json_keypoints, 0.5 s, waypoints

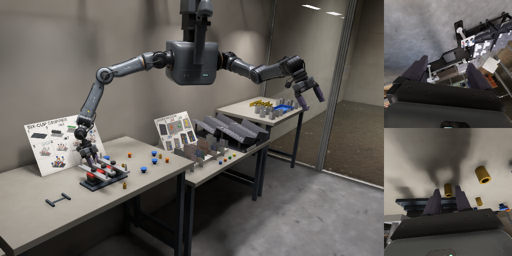R 215 -655 880, 34 34 -88, -71 70 0, 36. L 807 307 1357, 43 37 -83, -9 93 36, 94. Base. Camera 1877 -743 1658, -88 36 -31, 36 93 5
{"right": {"points": [174.3, -696.3, 984.9, 235.3, -675.0, 879.9, 195.5, -635.7, 879.7]}, "left": {"points": [755.6, 263.5, 1456.6, 802.1, 360.2, 1378.2, 812.1, 254.5, 1336.7]}, "base": [0.0, 0.0, 0.000]}

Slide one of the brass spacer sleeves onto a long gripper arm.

{"right": {"points": [175.7, -693.4, 979.5, 223.2, -660.5, 873.9, 209.1, -646.4, 873.8]}, "left": {"points": [755.6, 263.2, 1455.9, 802.1, 359.8, 1377.5, 812.1, 254.1, 1336.0]}, "base": [-0.1, -0.1, 0.000]}
